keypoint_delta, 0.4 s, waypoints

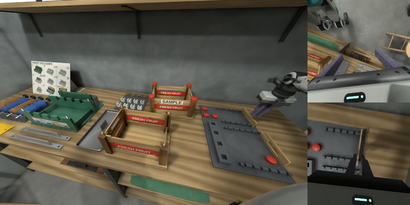R 634 441 464, 4 98 19, 98 0 -22, 19. L -463 229 77, 0 100 0, -94 0 -34, 128. Base. Camera 527, 0 60 80, 100 0 0

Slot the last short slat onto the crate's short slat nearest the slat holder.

R499535504499500499499500500 L500500500 B500500500
